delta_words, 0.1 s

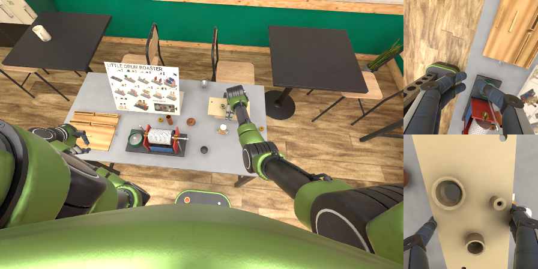R 166 873 563, 0 100 0, -11 0 -99, 120, tips 0 -65 146, 12 72 147, -12 71 147. L -527 724 264, 0 100 0, -9 0 100, 15, tips 0 17 145, 12 -16 147, -12 -16 147. Base. Camera 957, 0 91 40, 100 0 0

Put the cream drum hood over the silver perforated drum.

R left 56 up 34 near 27 tipaway 0 close 15t500527503i500478505m500478505 L right 0 tipaway 0t500500500i500500500m500500500 B500500500
